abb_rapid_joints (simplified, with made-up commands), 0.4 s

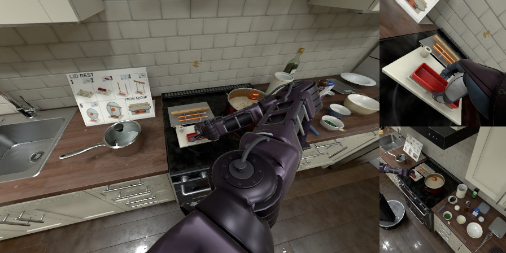R joints 68 100 -112 129 10 -56 106, 320 -428 43, 8 -7 -99, 79 -61 11, 35, tips 13 16 104, 19 63 105, 5 63 105, -8 35 47, -18 35 43. Torso joints 773. Base. Camera 98 -66 577, 41 -53 -74, -79 -61 0
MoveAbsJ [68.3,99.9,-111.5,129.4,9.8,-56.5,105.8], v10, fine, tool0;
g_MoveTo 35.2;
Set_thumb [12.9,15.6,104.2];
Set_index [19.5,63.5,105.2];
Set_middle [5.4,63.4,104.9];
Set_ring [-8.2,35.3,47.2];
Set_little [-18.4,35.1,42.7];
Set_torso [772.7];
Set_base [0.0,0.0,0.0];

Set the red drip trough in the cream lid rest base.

MoveAbsJ [68.1,99.8,-109.4,126.0,18.2,-51.0,100.9], v40, fine, tool0;
g_MoveTo 20.1;
Set_thumb [13.7,29.6,101.5];
Set_index [19.0,55.4,103.7];
Set_middle [5.2,56.9,103.1];
Set_ring [-8.3,35.0,47.4];
Set_little [-18.1,35.1,42.6];
Set_base [-0.1,-0.1,0.0];
